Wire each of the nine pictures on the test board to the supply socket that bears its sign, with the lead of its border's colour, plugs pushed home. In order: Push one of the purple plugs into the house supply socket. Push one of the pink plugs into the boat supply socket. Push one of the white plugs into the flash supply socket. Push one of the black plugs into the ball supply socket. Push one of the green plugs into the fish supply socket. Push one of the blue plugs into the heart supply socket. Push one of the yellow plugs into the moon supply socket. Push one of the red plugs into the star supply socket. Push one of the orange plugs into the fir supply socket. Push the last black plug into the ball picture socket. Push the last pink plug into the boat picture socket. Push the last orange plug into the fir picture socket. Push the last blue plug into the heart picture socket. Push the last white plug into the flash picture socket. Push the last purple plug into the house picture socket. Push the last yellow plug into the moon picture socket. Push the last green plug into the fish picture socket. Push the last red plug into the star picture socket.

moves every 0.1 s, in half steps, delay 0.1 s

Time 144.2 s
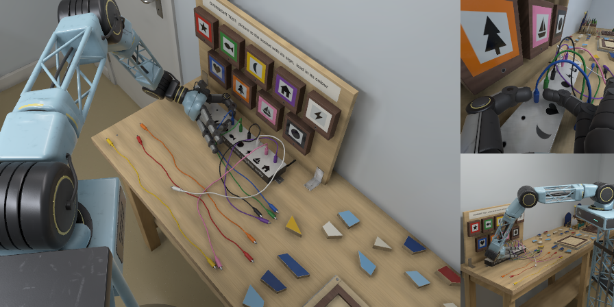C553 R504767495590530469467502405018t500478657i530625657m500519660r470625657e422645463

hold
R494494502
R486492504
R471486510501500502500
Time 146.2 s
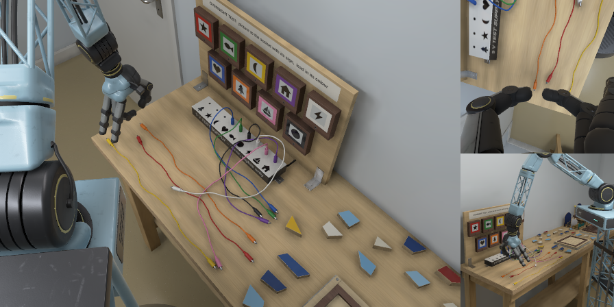C553 R423748487514599508433515427017t500479657i530625657m500519660r470625657e417570443

R411538482519514550500
R421560485518510546500
R431578486515508538500
R443580487511508531500
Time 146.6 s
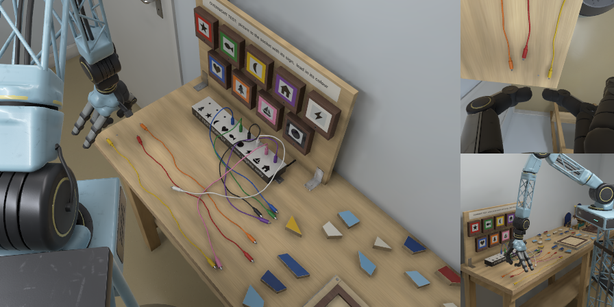C553 R406758484485597520424502435017t500479657i530625657m500519660r470625657e424578448

R460566490507506522500
R478546495504502514500
R489524498503500508500
R496512498
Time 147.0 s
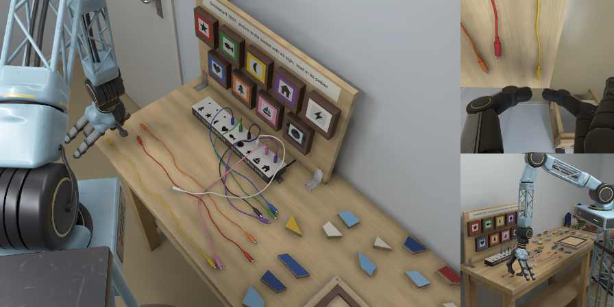C553 R399768483475594524423496437017t500479657i530625657m500519660r470625657e426588453

hold
hold
hold
R502512496e508512504
R504526492
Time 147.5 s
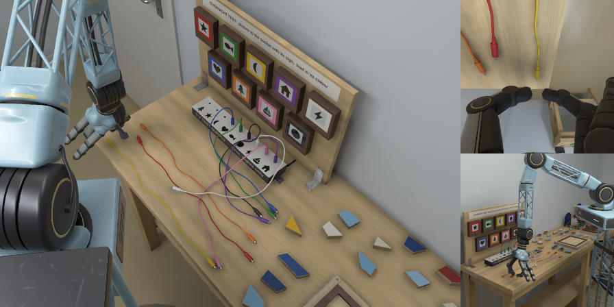C553 R400769483475594524423496437017t500479657i530625657m500519660r470625657e427589453

R507542488498502501500
R506550487
R506548487
R503538493
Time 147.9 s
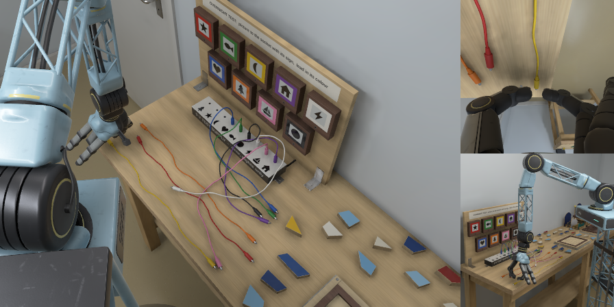C553 R401779480475594523422495437017t500479657i530625657m500519660r470625657e426598457

R503526498
R500518500
R500510500
hold
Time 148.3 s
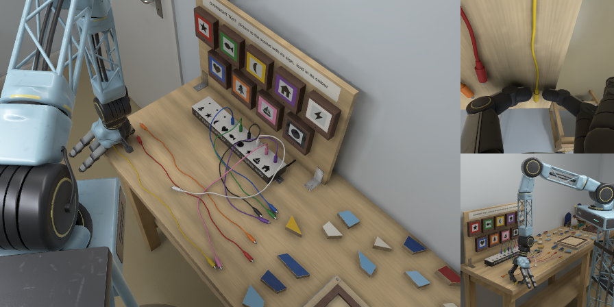C553 R401782480475594523422495437017t500479657i530625657m500519660r470625657e425602458

Rt500500501
hold
Rm500499500
Rt500504501m500496500
R499504498
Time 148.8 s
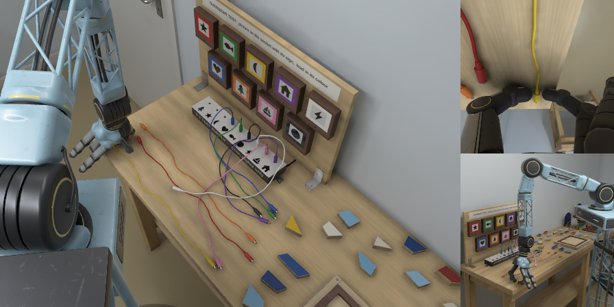C553 R401783480475594524422495437015t500480657i530625657m500518660r470625657e425602458

Rm500496501
Rt500503501m500496500
Rt500503501m500495500
R499502498t500503501m500495500
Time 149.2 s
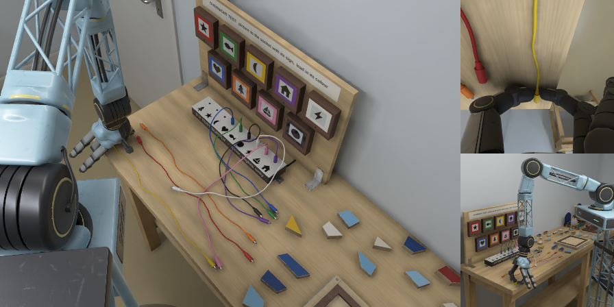C553 R401783480475594524422495437007t500483657i530625657m500513660r470625657e425602458

R499496498t500503501m500495500
R499484498t500500499i500499501m500497498
R498468501t500503497i500494505m500492495r500496503
R500456500t500504496i500493506m500491494r500493506
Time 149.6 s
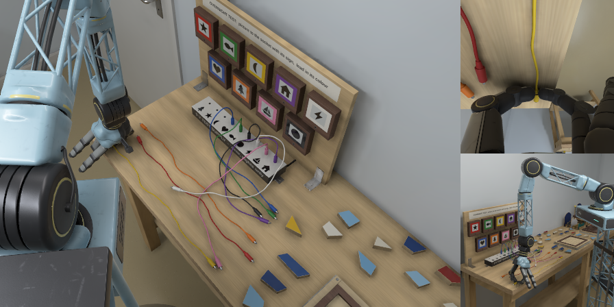C553 R401781480475594523422495437004t500484658i530624657m500511661r470625657e425599457

R500468500t500503498i500492506m500495497r500493506
R499486498i500492506r500492506
R500498500i500492506r500492506
Ri500492505r500492506
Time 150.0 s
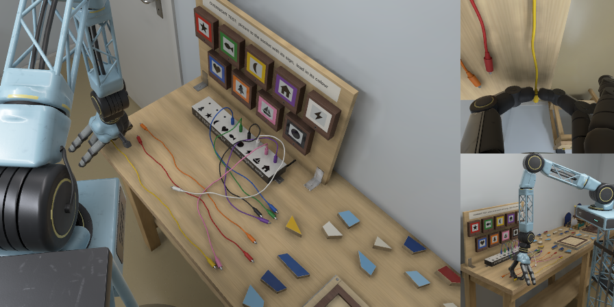C553 R401775480475594523422495437005t500483658i530615665m500511660r470615665e426595455

R503498501i500492505r500492505
R508490502498498494500i500492505r500492505
R518478505496496486500i500492505r500493504
R533458507491492472500i500492505r500493504
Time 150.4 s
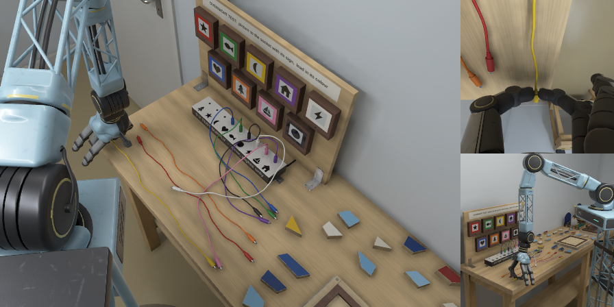C553 R403773480478595522423497436005t500483658i530603672m500511660r470605672e424592454

R550442507485488459500i500493503
R568432512480484448500t500504497m500494496r500496502
R584432519476482442500t500505497i500497501m500492495r500497501
R596440525474482438500t500506496i500498501m500491494
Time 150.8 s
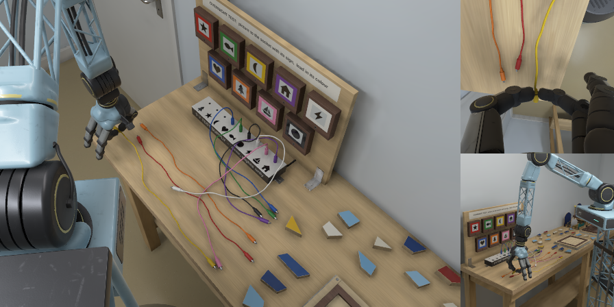C553 R414763482503599511430511429005t500483658i530596675m500511660r470599675e408580448

R604448530471482438500t500507496m500490494r500497501e421508493
R606458530468484437500m500488493r500497501e428536507
R608464532465484437500
R611468534465484439500t500509495m500487493
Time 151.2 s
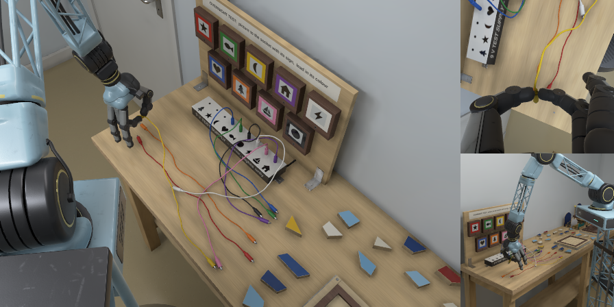C553 R439751488548588492450520416004t500483658i530595676m500511660r470595676e397584449

R613472533463486441500
R618482533464488445500
R619492534467490450500
R627504536470492455500
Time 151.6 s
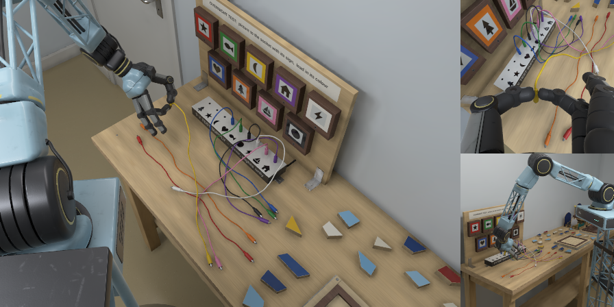C553 R460747494574564480463515408004t500484658i530595676m500511660r470595676e394603455

R627516536473494460500
R622530532475494466500
R613538529480496473500
R590542520487496480500
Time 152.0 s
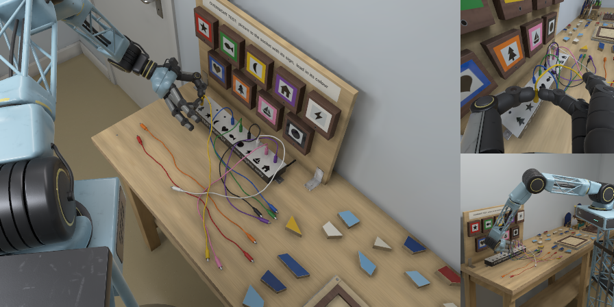C553 R485750501588540473469505405004t500484658i530595676m500511660r470595676e400628461

R566542509491496487500
R535538503494496492500
R516530499m500486492
R504518499t500506497i500499500m500489494r500499501
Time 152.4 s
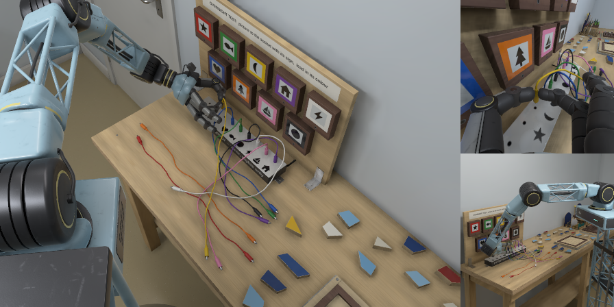C553 R497757503591531472470502405004t500484658i530595676m500511660r470595676e405642462

Rt500504498m500493496
R500502500
hold
Ri500501500
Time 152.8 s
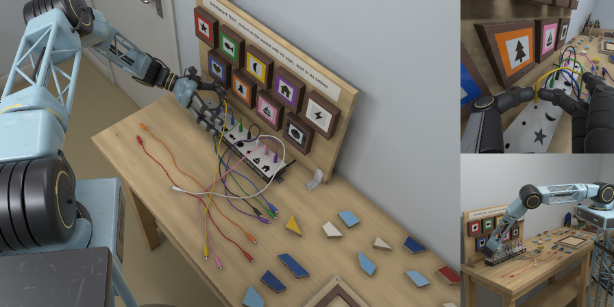C553 R497759503591530473471502404004t500484658i530594676m500511660r470594677e405643462

hold
hold
R503512501497502502500
R503524501492504503500
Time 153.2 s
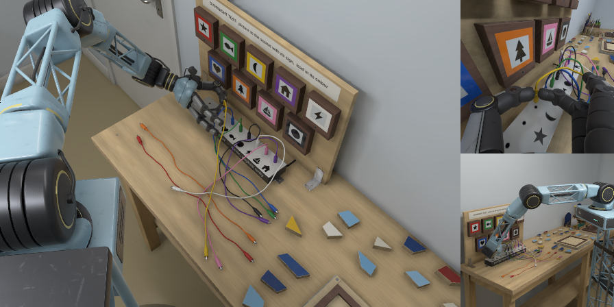C553 R497759503591531473471502404004t500484658i530595676m500511660r470594677e406643462

R504526499
R503520501
R502514499
R500512500
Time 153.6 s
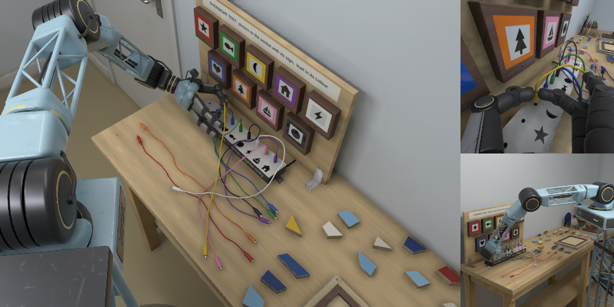C553 R498764503590530470469499405004t500484658i530595676m500511660r470594677e408649462

R500510500
R500510500
R500508500t500506497m500492495r500501499
R500506500t500505498m500493496r500500499
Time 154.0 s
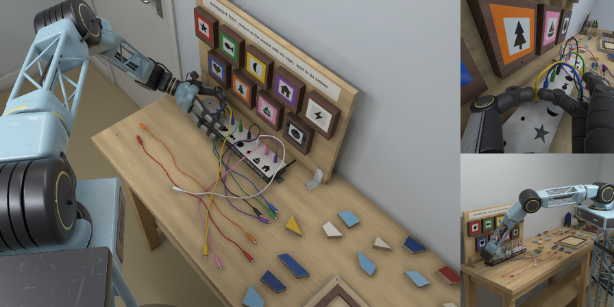C553 R498766503590530470469499405004t500484658i530595676m500511660r470594677e408650462

hold
Rt500503499m500496499r500501500
Rt500504499m500494498r500501500
Rt500505498m500493497
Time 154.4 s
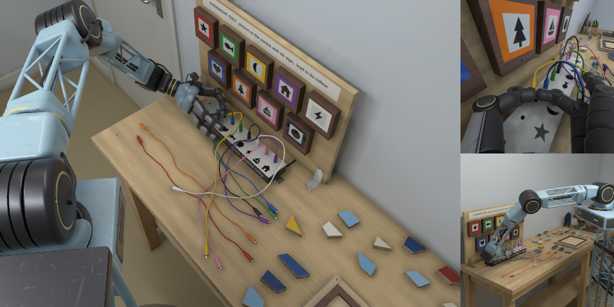C553 R498766503590531470469499405000t500487657i530595676m500506658r470595676e408651462

Rt500506497m500491495
Rt500506497m500490495
Rt500507496m500489494
hold
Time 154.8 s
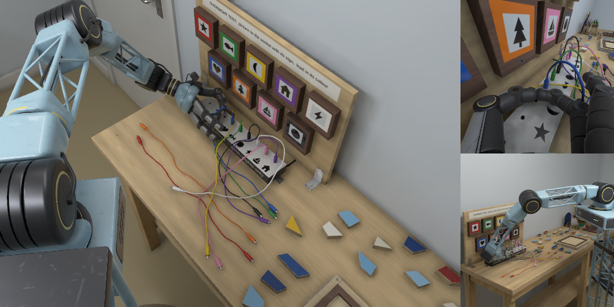C553 R498766503590531470469499405000t500488657i530595676m500506658r470595676e408651462

Rt500506497i500502499m500491495r500502499
Rt500499499i500513493m500501498r500513493
Rt500491501i500521488m500512501r500517491
Rt500487503i500525484m500516502r500522487
Rt500490501i500518487r500518487
Rr500513490
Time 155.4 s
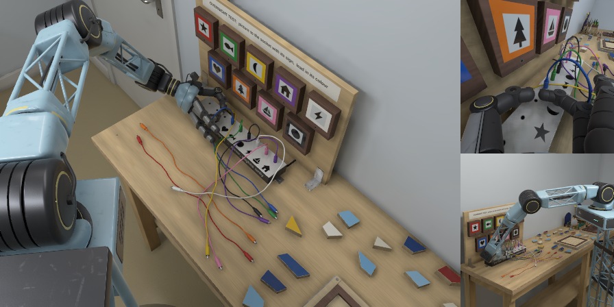C553 R498766503590531470469499405016t500479658i530619662m500518660r470615665e408651462

Rm500503500
hold
Ri500501499
hold
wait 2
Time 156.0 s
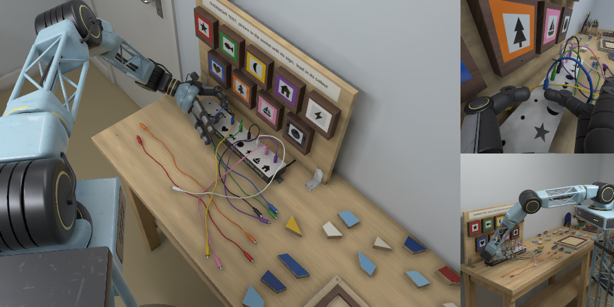C553 R498766503590531470469499405024t500475658i530623659m500522660r470625657e408651462

R500498500i500502498
R498498501
R492494503
R486492504
R472486509
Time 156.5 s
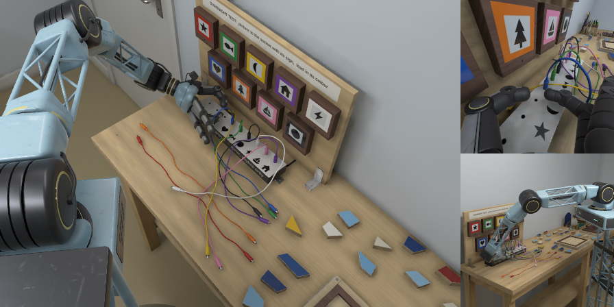C553 R496765504590531470469499405024t500475658i530623659m500522660r470625657e408650462

R457480514501502502500
R438470519507502503500i500503497
R424462524512504504500
R420458520522506507500
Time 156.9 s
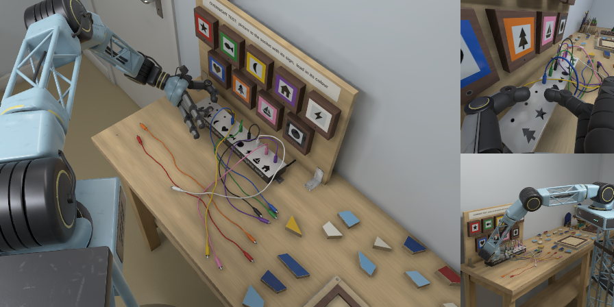C553 R482759508589535471467504406024t500475658i530623659m500522660r470625657e402644462

R430456506533510510500
R447456489544512512500
R466460470552516516500
R478464459554520520500
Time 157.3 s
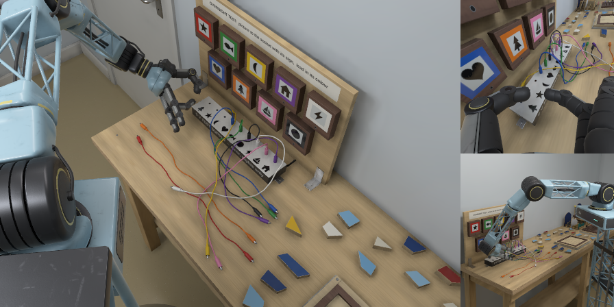C553 R472751505583551477458530414024t500475658i530622659m500522660r470625657e394623460

R485466452553524522500
R487468451554526524500e492384469
R487468451553530525500e495392467
R487468451551532526500e503396465
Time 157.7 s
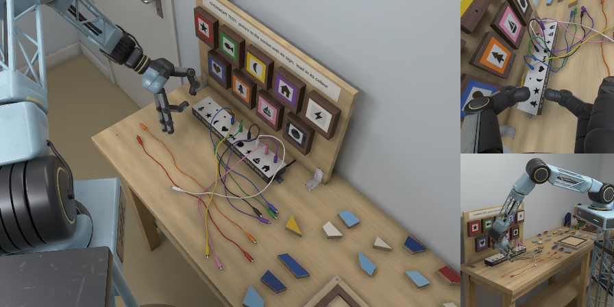C553 R470746496571569485440549436024t500475658i530622659m500522660r470625657e392599454

R490468452548532526500
R494474451545534528500
R501482454543536529500
R516494456543538532500
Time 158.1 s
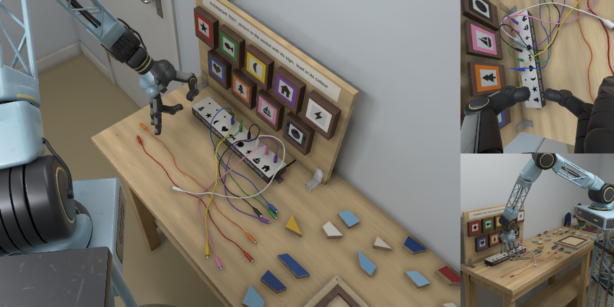C553 R467741487554584496419551471024t500475658i530622659m500522660r470625657e394581447

R533512459541538533500
R545524463535536532500
R547530469529532529500
R547530474525528527500
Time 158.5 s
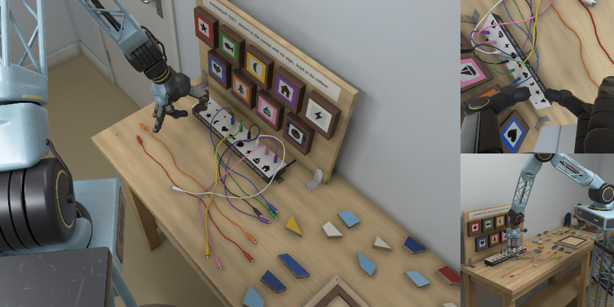C553 R474745480536593508407536506024t500475658i530622659m500522660r470625657e411575446

R544530476521526524500
R542530477518526524500
R541528478515524523500
R539528479515524523500e634502478
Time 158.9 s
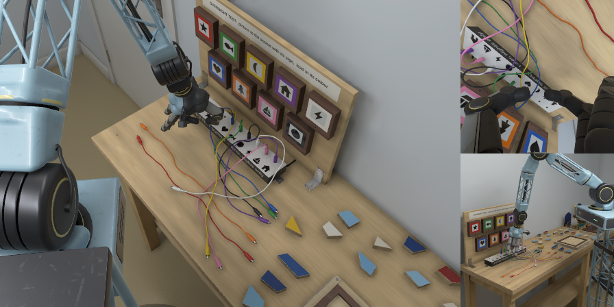C553 R483751475521596516406516530024t500475658i530622659m500522660r470625657e436574445

R536528478515522523500e631508473
R536528478514522524500e630514469
R534526480513520523500
R526524485509516518500
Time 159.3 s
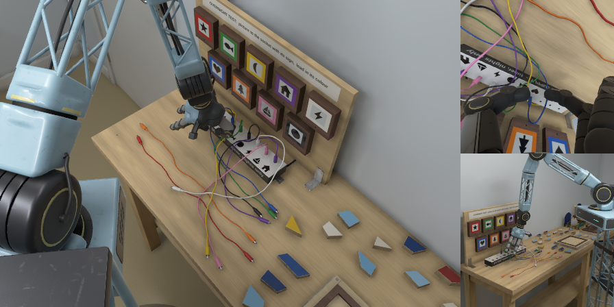C553 R490757470509597523411498545024t500475658i530622659m500522660r470625657e460576439

R518520491506510513500
hold
R502504499
R499502498500500500500
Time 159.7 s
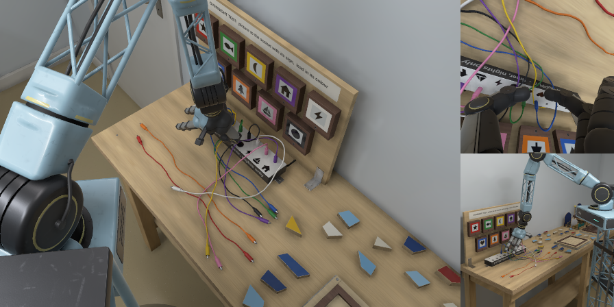C553 R491759470506597524412493548024t500475658i530622659m500522660r470625657e470578436

hold
hold
hold
R500512500
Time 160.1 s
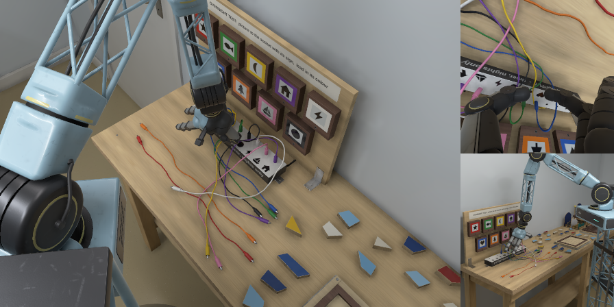C553 R491759470506597524412493548024t500475658i530622659m500522660r470625657e470579436

R501524502
R501536502
R502542503
R498540501
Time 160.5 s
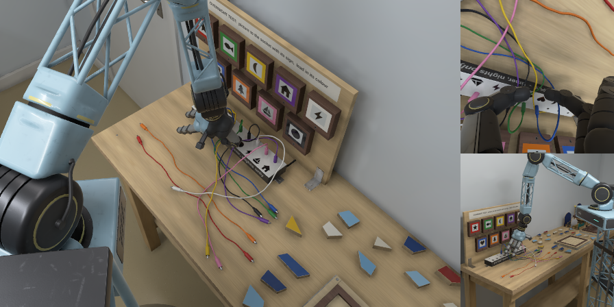C553 R492767470506597524412493548024t500475658i530622659m500522660r470625657e470585440

R498530501
R500524500
R502522499
R500518500
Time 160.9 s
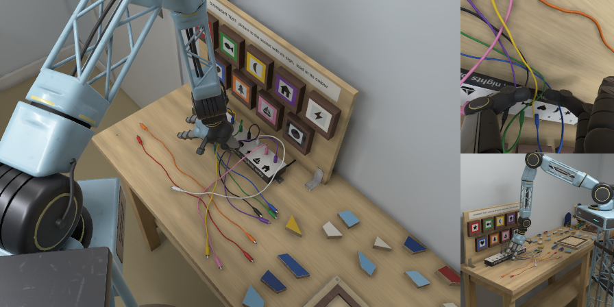C553 R492771470506597524412493548024t500475658i530622659m500522660r470625657e469590443

R500512500
R500506500
hold
hold
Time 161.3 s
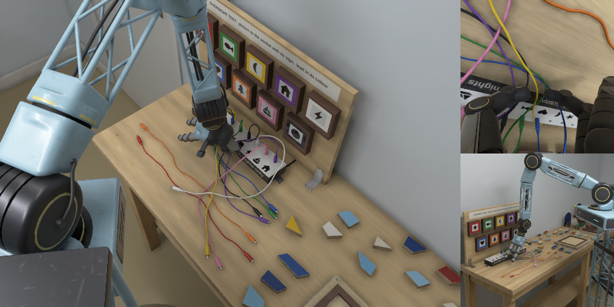C553 R492773470506597524412493548024t500475658i530622659m500522660r470625657e469592444

hold
Rt500503500i500502498m500497500
Rt500505500m500495500
Rm500495500
Rt500504500i500503497m500495500
Rt500503500m500495500
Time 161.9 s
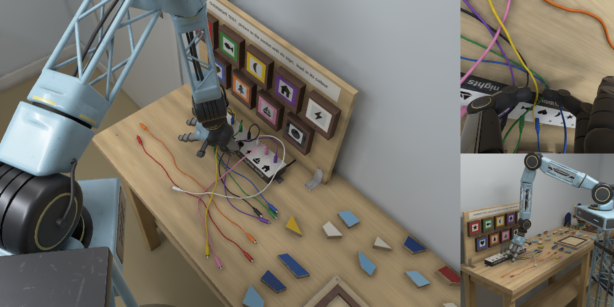C553 R492773470506597524412494548014t500480658i530621660m500517660r470625657e469592444

Rt500503500m500495500
Rt500504500m500495500
Rt500504500m500495500
Rt500504500m500495500
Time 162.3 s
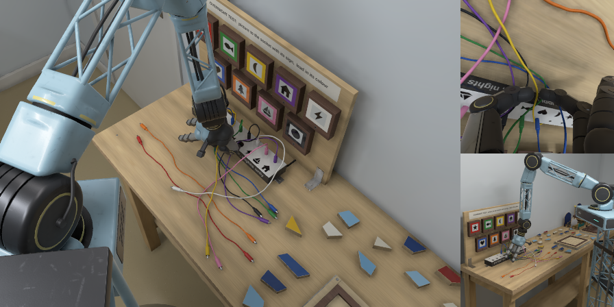C553 R492773470506597524412494548006t500483658i530621660m500512660r470625657e469592444

Rt500504500m500495500
Rt500505500m500495500
Rt500505499m500494499
Rt500506499m500494499
Rt500503498i500503497m500495497r500499501
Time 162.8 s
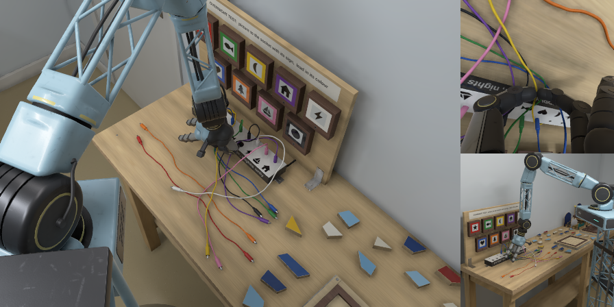C553 R492773470506597524412494548000t500487660i530621660m500508662r470625657e469592444

Rt500506496i500499500m500491495r500496504
Rt500508494i500496503m500488492r500492507
Ri500494505r500491507
Rt500507496i500495504r500492507
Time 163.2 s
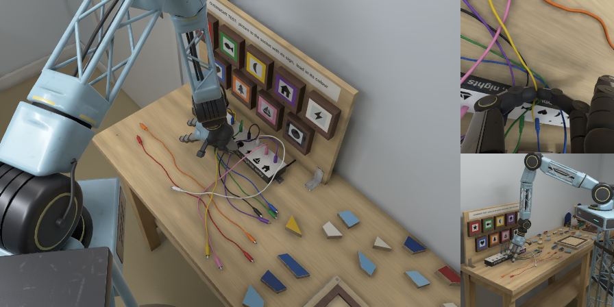C553 R492773470506597524412494548000t500488658i530614666m500506660r470620662e469592444

Ri500496502r500492506
Ri500497502r500492505
Ri500497502r500492505
Ri500494503r500494504
